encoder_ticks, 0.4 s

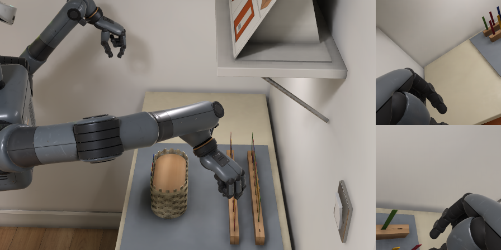R joints 106 60 -107 88 -107 75 -77, 641 -215 174, 8 -2 -100, 65 -76 6, 5, tips 17 31 124, 25 62 125, 6 44 75, -13 40 67. L joints -12 57 51 133 75 -102 14, 385 469 281, 0 0 -100, -100 0 0, 5, tips 17 -32 124, 25 -61 125, 6 -44 75, -13 -40 67. Torso joints 592. Base. Camera 332 -1339 1134, 14 83 -54, 99 -17 0
3259,2726,828,3049,829,2902,1171,5,17,31,124,25,62,125,6,44,75,-13,40,67,1910,2692,2626,3566,2898,889,2202,5,17,-32,124,25,-61,125,6,-44,75,-13,-40,67,592,0,0,2048

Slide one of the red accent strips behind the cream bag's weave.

3243,2710,827,3031,819,2889,1176,5,17,31,124,25,62,125,6,44,75,-13,40,67,1911,2693,2624,3565,2898,889,2203,4,17,-32,124,25,-62,125,6,-44,75,-13,-40,66,592,0,0,2048
